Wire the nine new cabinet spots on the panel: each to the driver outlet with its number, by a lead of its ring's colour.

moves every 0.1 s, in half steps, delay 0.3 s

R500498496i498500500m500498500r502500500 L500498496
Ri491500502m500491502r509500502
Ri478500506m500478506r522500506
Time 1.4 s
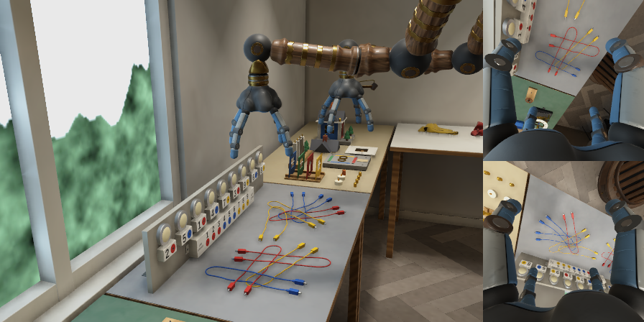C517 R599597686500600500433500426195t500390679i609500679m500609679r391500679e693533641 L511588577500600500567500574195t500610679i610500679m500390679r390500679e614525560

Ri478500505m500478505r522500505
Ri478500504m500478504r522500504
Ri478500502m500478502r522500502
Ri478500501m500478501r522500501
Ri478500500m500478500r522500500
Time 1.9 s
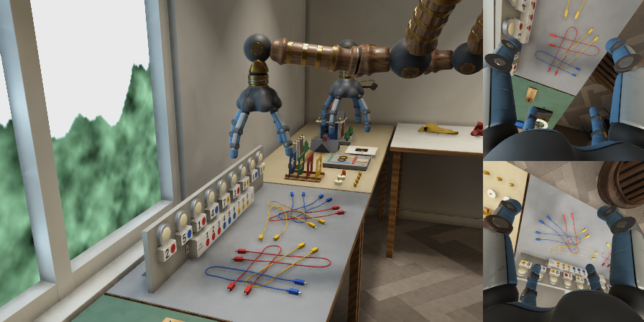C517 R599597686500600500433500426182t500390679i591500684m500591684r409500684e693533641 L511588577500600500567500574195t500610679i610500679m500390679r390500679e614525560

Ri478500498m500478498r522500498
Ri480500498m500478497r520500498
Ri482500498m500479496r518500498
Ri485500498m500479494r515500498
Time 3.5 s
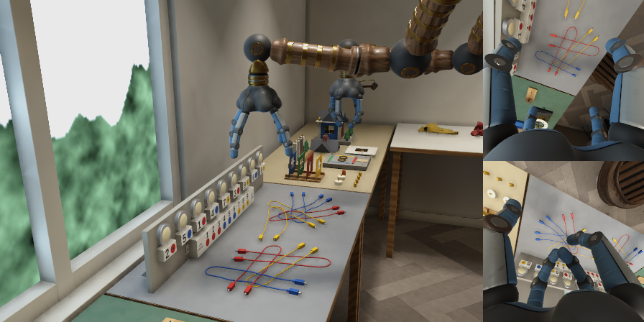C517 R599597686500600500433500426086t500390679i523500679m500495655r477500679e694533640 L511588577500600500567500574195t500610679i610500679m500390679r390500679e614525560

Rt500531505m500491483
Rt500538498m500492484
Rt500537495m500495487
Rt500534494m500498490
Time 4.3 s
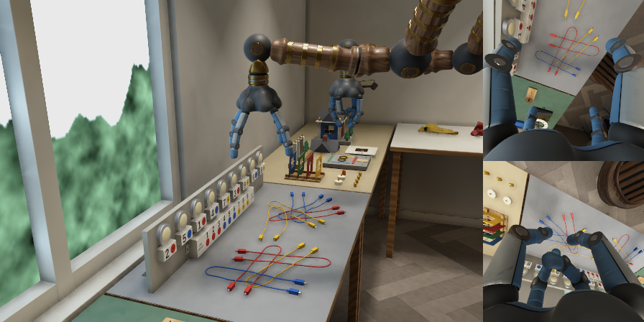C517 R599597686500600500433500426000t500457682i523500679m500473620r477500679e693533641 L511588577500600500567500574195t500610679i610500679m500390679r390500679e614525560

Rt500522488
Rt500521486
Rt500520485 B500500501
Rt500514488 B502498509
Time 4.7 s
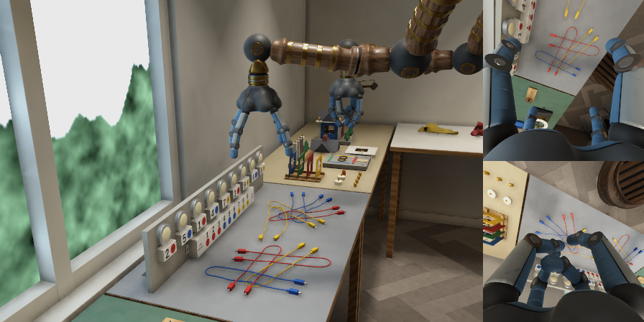C517 R599597686500600500433500426000t500490672i523500679m500474614r477500679e693533641 L511588577500600500567500574195t500610679i610500679m500390679r390500679e614525560

B506494524
Rt500507492m500498500 B510490541
Rt500507491 B512488553
B514486561
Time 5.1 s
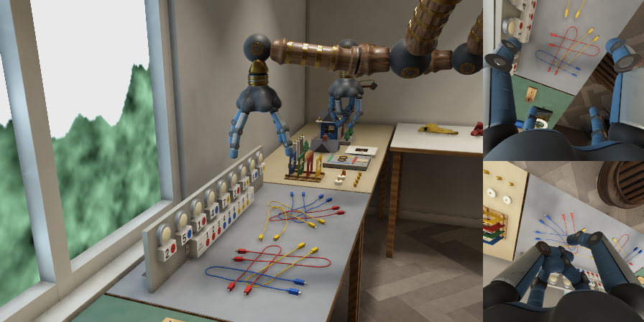C517 R598597686500600500433500425000t500515656i523500679m500476614r477500679e692533641 L510588575500600500567500575195t500610679i610500679m500390679r390500679e613525560

B516486564
B515486562
Rt500505495 B513488554
B510491543
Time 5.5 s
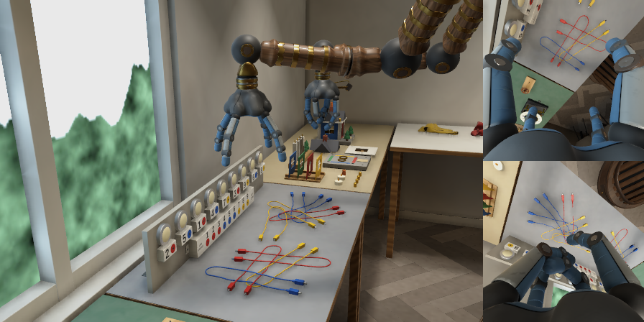C517 R575597681500600500444500417000t500518652i523500679m500477613r477500679e671533651 L503588561500600499556501583195t500610679i610500679m500390679r390500679e606525558

Rt500505496 B506494528
Rt500505496 L504498496 B502497512
Rt500504497
Rt500504497
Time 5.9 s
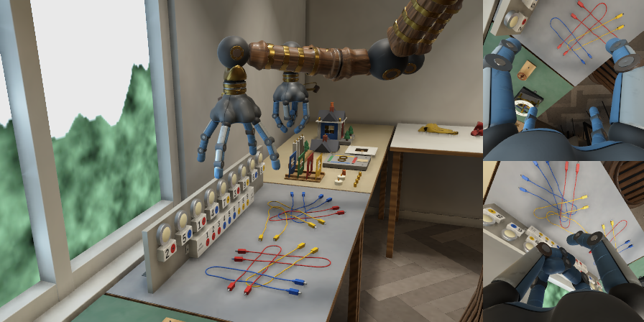C517 R544597671501600500459500409000t500518651i523500679m500477612r477500679e646533657 L495588539500600500541500591195t500610679i610500679m500390679r390500679e598525555

Rt500505496
Rt500506492
hold
hold
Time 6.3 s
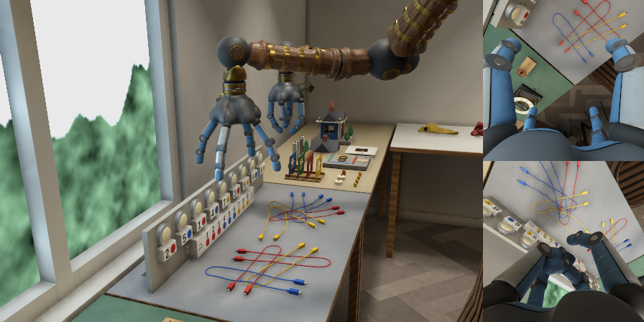C517 R540597668500600500462500407000t500517654i523500679m500477613r477500679e644533658 L495588535500600500537500593195t500610679i610500679m500390679r390500679e597525555

hold
hold
hold
Rt500505496e488508486
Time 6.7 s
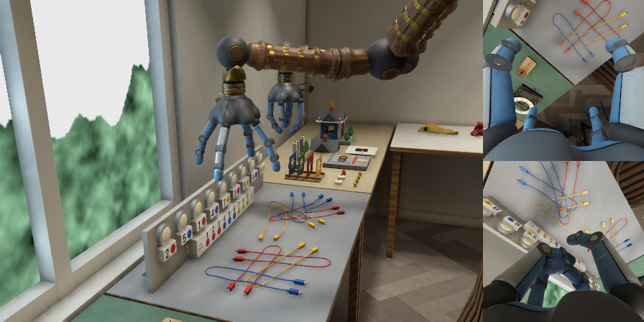C517 R539597668500600500462500407000t500518651i523500679m500477613r477500679e643533658 L494588535500600500537500593195t500610679i610500679m500390679r390500679e597525555

Re485520467
Rt500505496e483524461
Rt500504497e483522463
Rt500504497e483520463
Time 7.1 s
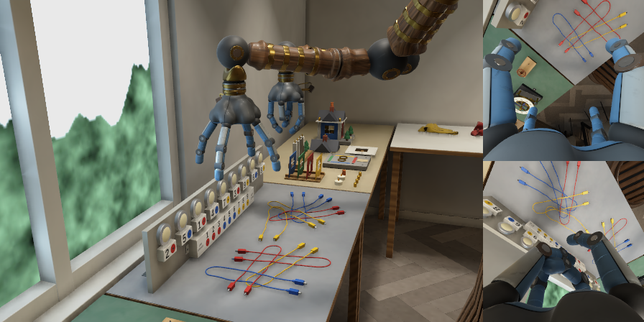C517 R539597668500600500463500407000t500518651i523500679m500476612r477500679e643534656 L495588535500600500537500593195t500610679i610500679m500390679r390500679e597525555

Rt500505496e483516465
Rt500506492e483514467
Re481512467
Re481512469
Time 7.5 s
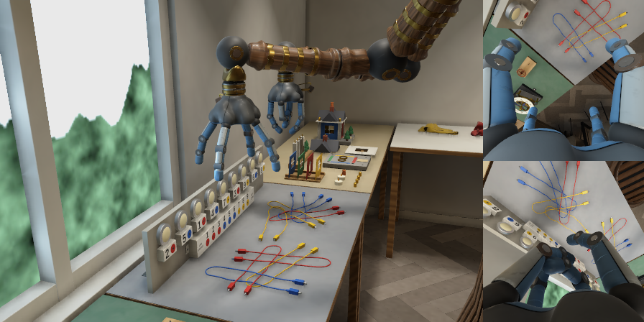C517 R539597668500600499463499407000t500517654i523500679m500477613r477500679e641540647 L494588535500600500537500593195t500610679i610500679m500390679r390500679e597525555

Re481510471
Re483508473
Re483506473
Rt500505496e481506475
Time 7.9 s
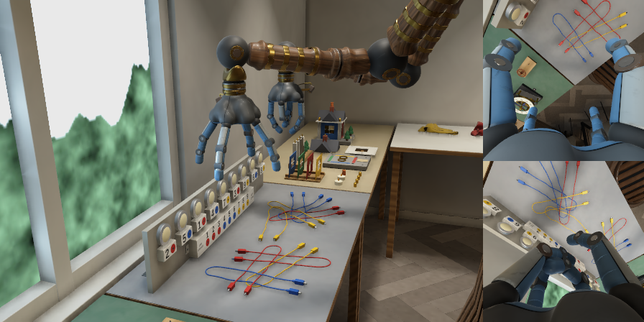C517 R539597668500600499463499407000t500518651i523500679m500477612r477500679e639544639 L494588535500600500537500593195t500610679i610500679m500390679r390500679e597525555

Re481506475
Rt500504496e481504477
Rt500504496e483502477
Rt500504497e483502479
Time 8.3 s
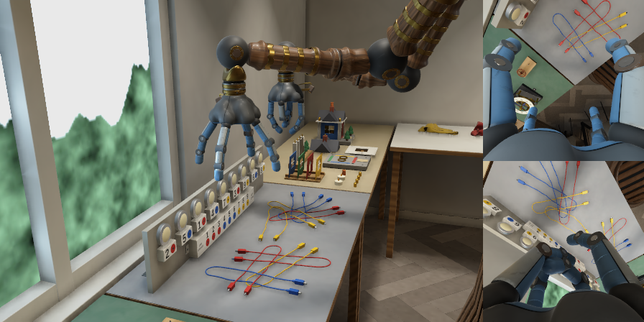C517 R539597668500600499463499407000t500518652i523500679m500476612r477500679e636546633 L494588535500600500537500593195t500610679i610500679m500390679r390500679e597525555

Rt500505496e483502479
Rt500506493e483502479
Rt500506492e483500481
Re485500481 L500496496
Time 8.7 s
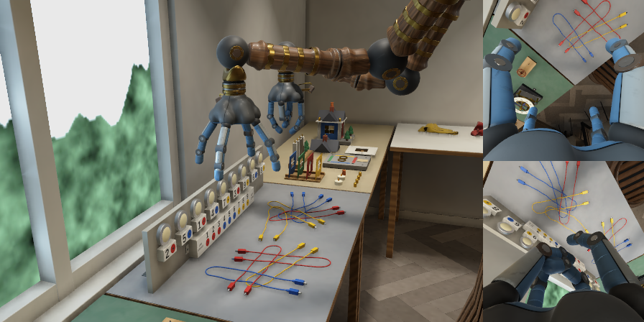C517 R539597668500600499463499407000t500517653i523500679m500476612r477500679e633548627 L494588535500600500537500593195t500610679i610500679m500390679r390500679e597525555

R504490490498506504500 L492482488506494496500
R509480480496514512500 L483462475512488492500
R511468466491522522500 L471436459518480489500
R516460454489528528500t500505496 L462414445527472485500
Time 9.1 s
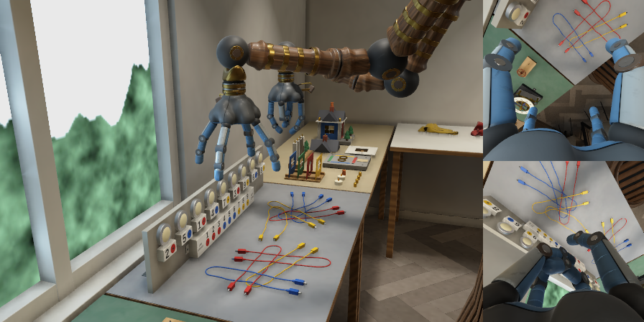C517 R539597668500600499463500407000t500518651i523500679m500477612r477500679e631548622 L494588535500600500537500593195t500610679i610500679m500390679r390500679e597525555

R518454449489532532500 L456402437531468483500
R518454447489532532500t500504496 L456404437531466485500
R518460453493528530500t500504496 L462414443528468489500e386412484
R515464456495524528500t500504497 L468422449526472491500e396392491
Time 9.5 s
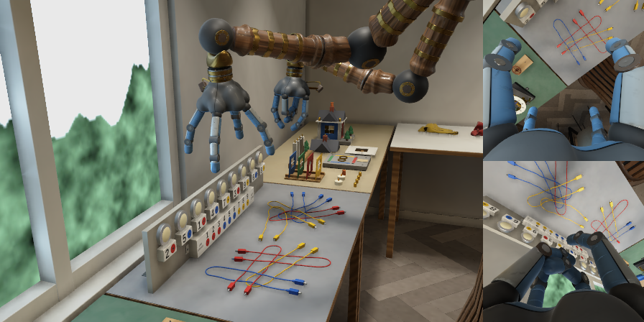C517 R541591661485599495449487415000t500518651i523500679m500476612r477500679e638553615 L488574528507599514522484596195t500610679i610500679m500390679r390500679e580516556

R515464458497522528500t500505496 L468422453526474493500e398378485
R515464456499522528500t500506493 L468418453528472495500e403372473
R516464452501522530500 L466416449528470495500e407366459
R516460446503522532500 L464410443530466495500e414364445
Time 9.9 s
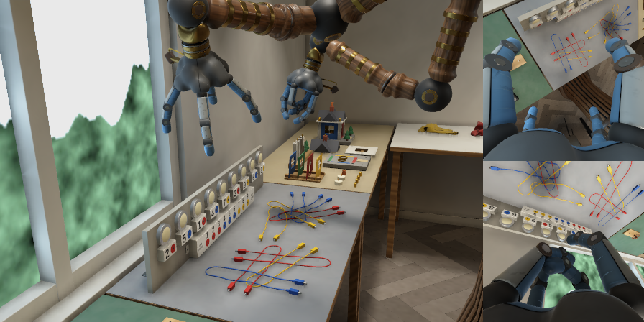C517 R543581651461592495437470429000t500517653i523500679m500477612r477500679e652558602 L479555516510592539497461592195t500610679i610500679m500390679r390500679e554496553

R516458442505524532500 L464406439532464497500e422370431
R516456442509524532500 L464404439534464501500e434380424
R516456444511522532500e584486429 L464406443534462503500e448388424
R516458446513522530500t500505496e584484441 L466406447532462505500e462398427
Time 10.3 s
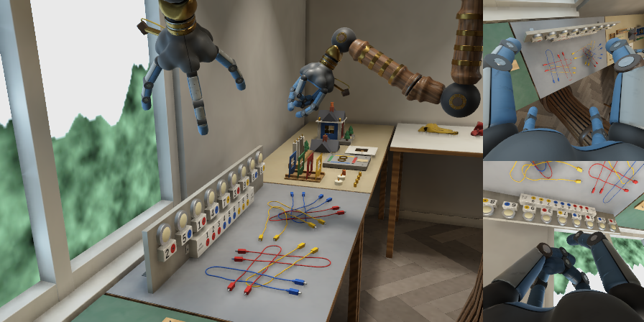C517 R546573641441581504434455440000t500518651i522500679m500477612r477500679e668560587 L471535506501580560474442577195t500610679i610500679m500390679r390500679e534466544

R514464450515520527500e579482459 L470412451530464505500e474410435
R509472464513514520500t500504496e561482478 L477432465522474505500e484420445
R507482478508508514500t500504496e536488491 L487458480514484504500e493436460
R504490490504504508500t500504497 L494480494506492502500e497466478
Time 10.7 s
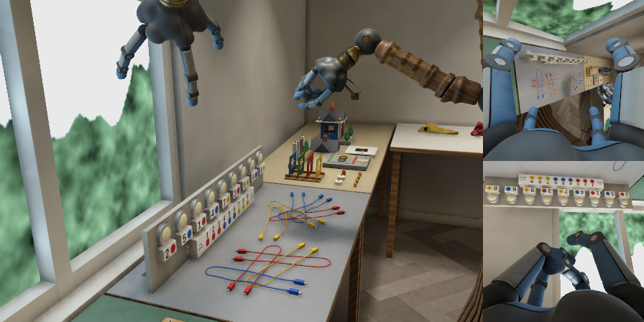C517 R549563630427565521436444448000t500518652i522500679m500476612r478500679e687556571 L462514493479561576457424549195t500610679i610500679m500390679r390500679e522440528

R502498498t500505496 L500494500
Rt500506493
Rt500506492 L504498502
hold
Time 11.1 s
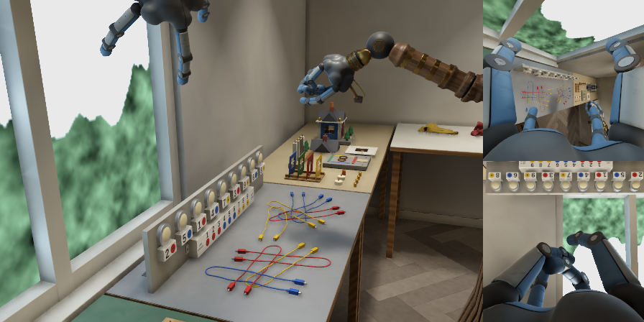C517 R550558624422555531438441449000t500517653i522500679m500477612r478500679e697553568 L457503487466551579453418532195t500610679i610500679m500390679r390500679e520426518

hold
L508496500
R506500504 L510494500
R506500504t500505496
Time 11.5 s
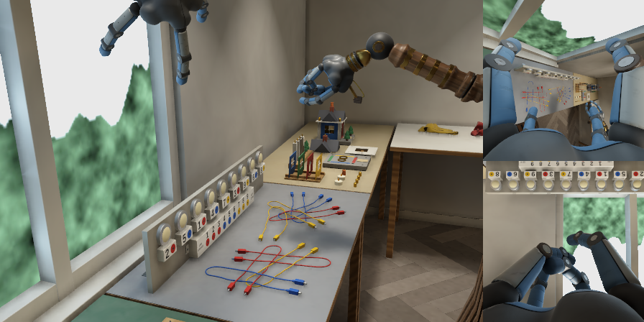C517 R549558624422554531438441449000t500518651i522500679m500477612r478500679e698553568 L457503487466551579453418533195t500610679i610500679m500390679r390500679e520426519

Rt500504496
Rt500504496
Rt500504496
Rt500504497 L504498502
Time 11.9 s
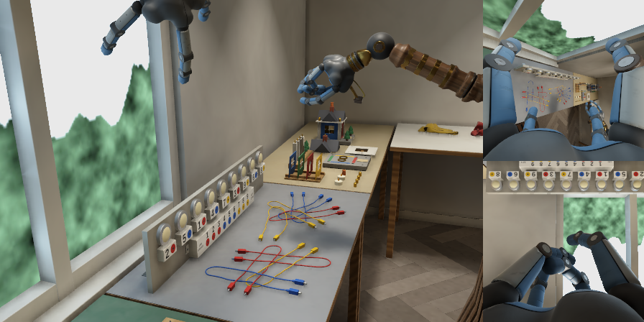C517 R550558624422554531438441449000t500518651i522500679m500476612r478500679e698553568 L458503487466551579453418533195t500610679i610500679m500390679r390500679e520426519

R504502500t500505496 L504502502
R504510500t500506493e492516506 L504510502e500514500
R504520502e492528506 L504518500e500522500
R502526502e492534504 L504524502e500530500
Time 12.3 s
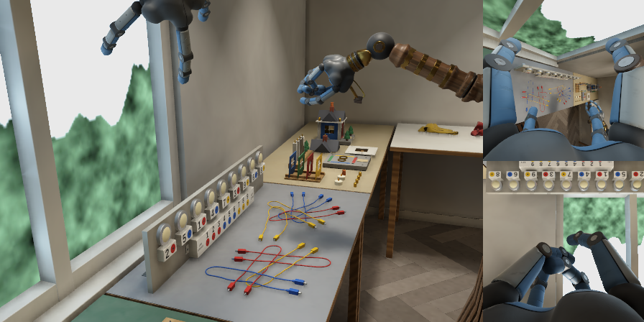C517 R550558624422554531438441449000t500517653i522500679m500476612r478500679e698553568 L458503487466551579453418533195t500610679i610500679m500390679r390500679e520426519

R502532502e492536504 L504530502e500534500
R502540502e494542504 L504538502e500542500
R504546500e496542502 L504544500e498548500
R504550500t500505495e498542502 L504548500e498550500
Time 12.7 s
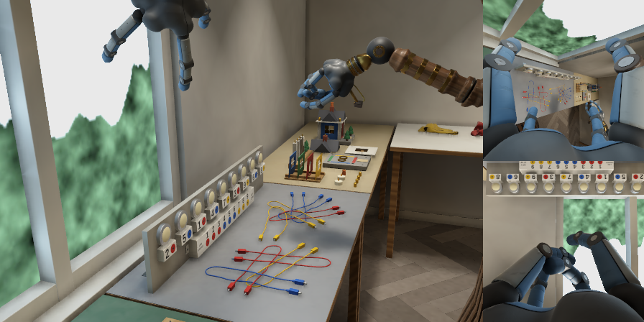C517 R550562624422554531438441449000t500518651i522500679m500477612r478500679e698558568 L458507487466551579453418533195t500610679i610500679m500390679r390500679e520430519

R504546500t500504496e496542502 L504546500e498546500
R504544500t500504496e496542502 L504542502e500544500
R504542502t500504497e494542504 L504538502e500542500
R504540502t500504497e494544504 L504538502e500542500
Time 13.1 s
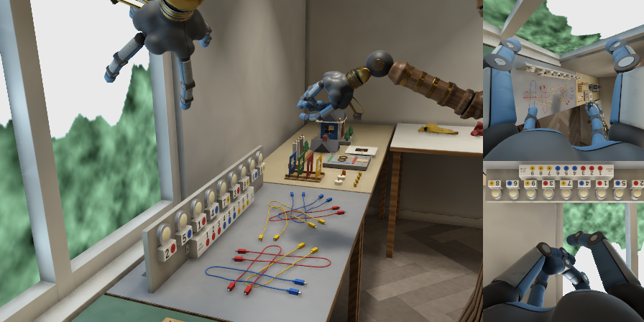C517 R550572624422554531438441449000t500518651i522500679m500476612r478500679e698566567 L458518487466551579453418533195t500610679i610500679m500390679r390500679e520440519

R502540502t500505496e494544504 L504538502e500544500
R502538500t500506493e492544504 L504536502e500542502
R504538500t500506492e494544504 L504538500e500542500
R504542500e494544504 L504540500e500544500
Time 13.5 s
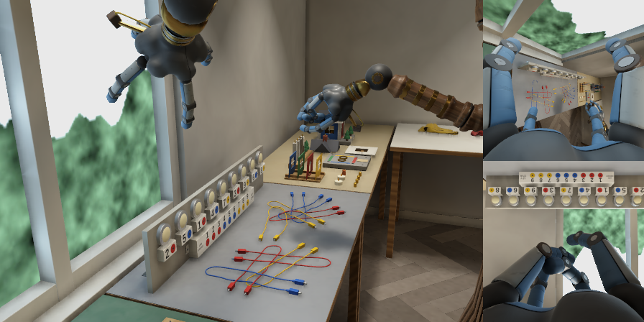C517 R550582624422554531438441449000t500517653i522500679m500477612r478500679e698576567 L458527487466551579453418533195t500610679i610500679m500390679r390500679e520450519

R504540502e494544504 L504538500e500544500
R502540502e494544504 L502538502e500542500
R502540500t500505495e494544504 L502538502e500542500
R502540500t500504496e494544502 L504540502e500544500
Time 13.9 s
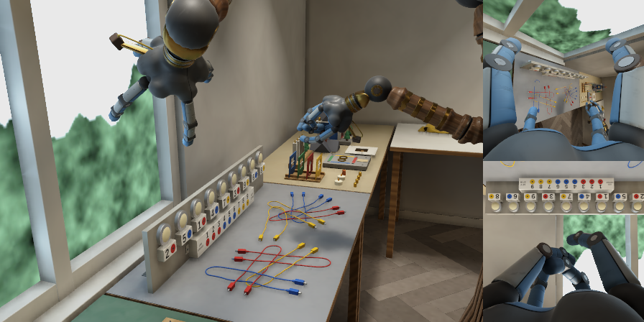C517 R550592624422554531438441449000t500518651i522500679m500477612r478500679e698585567 L458537487466551579453418533195t500610679i610500679m500390679r390500679e520459519

R504542502t500504496e494542502 L504540500e500544500
R504540502t500504497e494542504 L504538500e500542500
R504538500e494542504 L504536502e500542500
R502540500t500504497e494542504 L504538502e500542502
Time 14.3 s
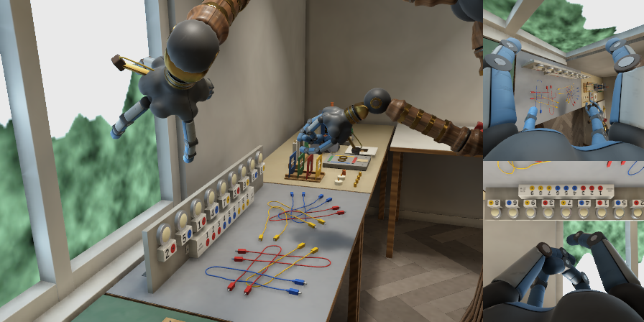C517 R550601624422554531438441449000t500518651i522500679m500476612r478500679e698595568 L458546487466551579453418533195t500610679i610500679m500390679r390500679e520469519

R502540500t500505496e494542504 L504538502e500542500
R504538502t500506493e494542502 L504538500e500542500
R504540502e494542502 L504538500e500542500
R502538500e494544504 L502536500e500540500
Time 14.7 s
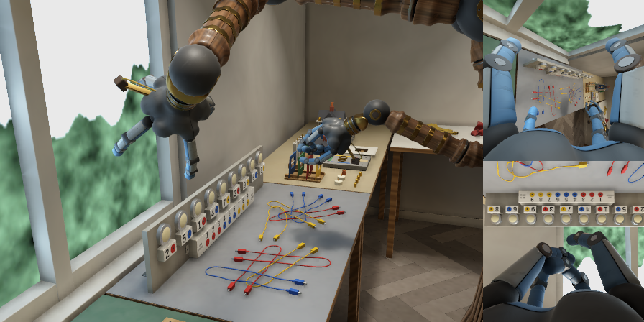C517 R550609624422554531438441449000t500517653i522500679m500476612r478500679e698604568 L458554487466551579453418533195t500610679i610500679m500390679r390500679e520478519

R502540500e494544504 L502538502e500542500
R502540500e494544504 L504540502e500544502
R504542502e496542502 L504540502e500544502
R504540502t500504496e496542502 L504538500e500542500
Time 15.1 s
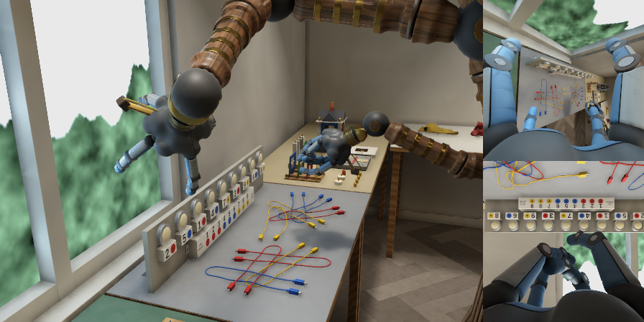C517 R550619624422554531438441449000t500518651i522500679m500477612r478500679e698613568 L458564487466551579453418533195t500610679i610500679m500390679r390500679e520487519

R502534500e492544504 L504534500e500538500
R502526500t500504497e490544506 L502526500e502534502
R504518502e492532506 L502516502e502524502
R502510502t500504497e494516504 L504508502e500514502
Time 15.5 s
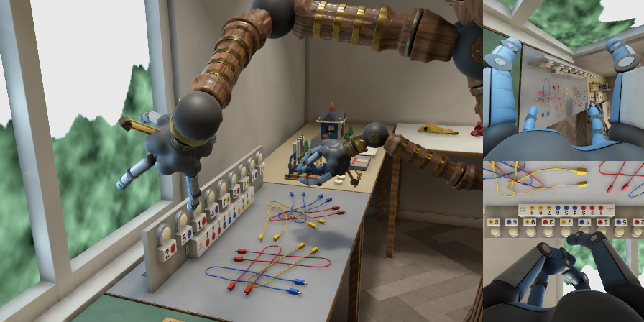C517 R550629625422554531438441449000t500518651i522500679m500476612r478500679e698622567 L458574487466551579453418533195t500610679i610500679m500390679r390500679e520496519

Rt500505496
Rt500506493
Rt500506492
hold
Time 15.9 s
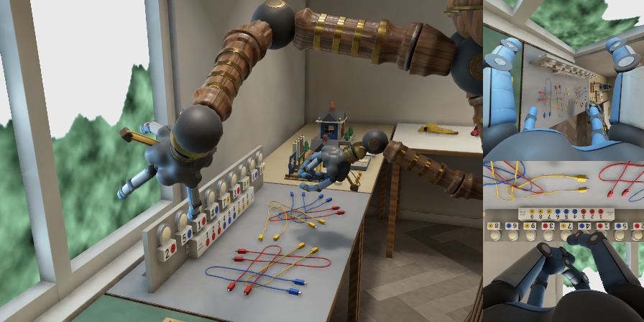C517 R550633625422554531438441449000t500517653i522500679m500477612r478500679e698629568 L458578487466551579453418533195t500610679i610500679m500390679r390500679e520501519

hold
R492512502494490498500
R480526503488480496500t500504496
R468538507482468491500
R458548509478458489500t500504496
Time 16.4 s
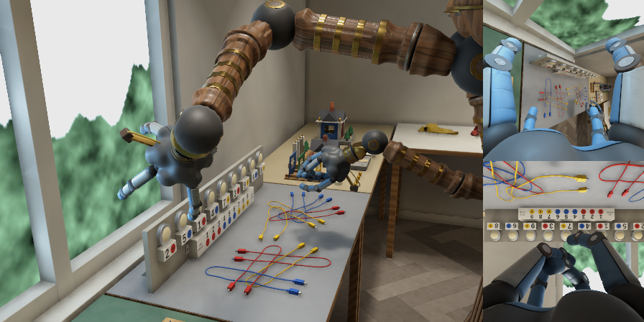C517 R550633624422555530438440448000t500518651i522500679m500477612r478500679e698629568 L458578487466551579453418533195t500610679i610500679m500390679r390500679e520501519

R450552508476452487500t500504497
R446554508477450483500
R444554506479448479500t500504497
R446552506483450479500t500505496
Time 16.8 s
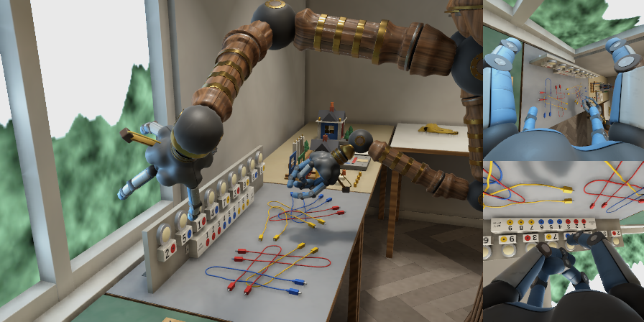C517 R541643624422562501449437442000t500518652i522500679m500476611r478500679e687633577 L458578487466551579453418533195t500610679i610500679m500390679r390500679e520501519

R446550506485452477500t500506493
R448548504487454478500
R450544504491456478500
R452542502493458478500
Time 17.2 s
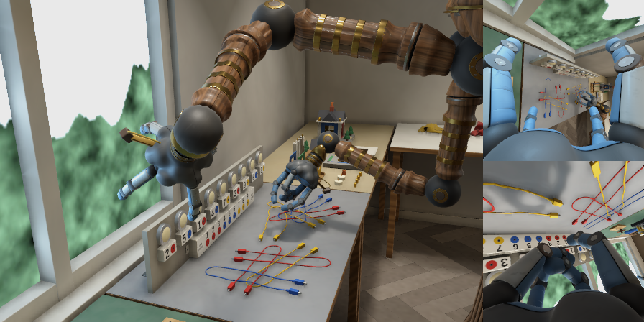C517 R529656624438570464463434434000t500517653i522500679m500477612r478500679e661635594 L458578487466551579453418533195t500610679i610500679m500390679r390500679e520501519

R454540500495462478500
R462536501499466482500
R470528501500472486500t500504496
R484518499502484490500
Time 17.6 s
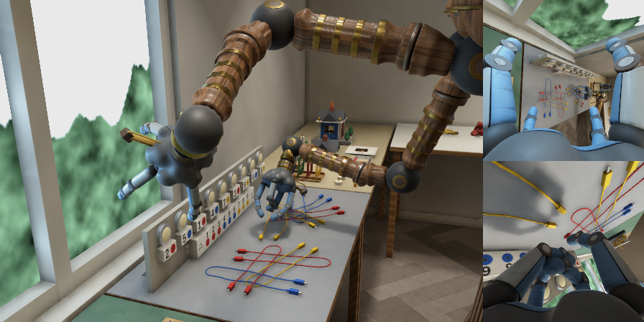C517 R519665624463574444474434430000t500518651i522500679m500477612r478500679e634628610 L458578487466551579453418533195t500610679i610500679m500390679r390500679e520501519

R496508500t500504497
R502504500
Rt500504497
Rt500505496
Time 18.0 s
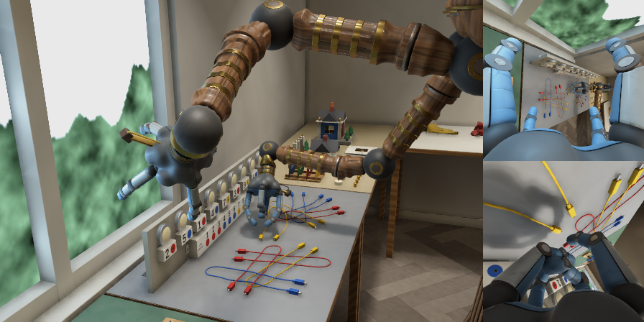C517 R513672624485576437482435426000t500518652i522500679m500476611r478500679e617618619 L458578487466551579453418533195t500610679i610500679m500390679r390500679e520501519

R502500500t500506493
Rt500506492
hold
hold
